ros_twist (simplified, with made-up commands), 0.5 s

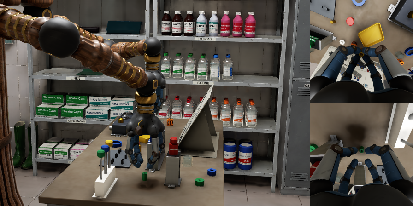R 634 -165 71, 0 0 -100, -67 74 0, 39, tips 0 -30 179, 29 0 179, 0 29 179, -29 0 179. L 589 287 160, 0 0 -100, -92 39 0, 13, tips 0 16 178, 16 0 178, 0 -17 177, -17 0 177. Base. Camera 872 -1638 601, -14 97 -21, 99 14 1

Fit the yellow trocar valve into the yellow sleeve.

right_twist: {linear: {x: 0.000, y: -0.001, z: 0.000}, angular: {x: 0.00, y: 0.00, z: 0.00}}
right_gripper: {position: 0.040}
right_thumb: {thumb_x: 0.000, thumb_y: 0.000, thumb_z: 0.000}
right_index: {index_x: 0.000, index_y: 0.000, index_z: 0.000}
right_middle: {middle_x: 0.000, middle_y: 0.000, middle_z: 0.000}
right_ring: {ring_x: 0.000, ring_y: 0.000, ring_z: 0.000}
left_twist: {linear: {x: 0.057, y: -0.220, z: 0.055}, angular: {x: 0.00, y: 0.00, z: 0.00}}
left_gripper: {position: 0.000}
left_thumb: {thumb_x: 0.000, thumb_y: -0.002, thumb_z: -0.001}
left_index: {index_x: 0.000, index_y: 0.000, index_z: 0.000}
left_middle: {middle_x: 0.002, middle_y: 0.002, middle_z: 0.000}
left_ring: {ring_x: 0.000, ring_y: 0.000, ring_z: 0.000}
cmd_vel: {linear: {x: 0.000, y: 0.000}, angular: {z: 0.000}}
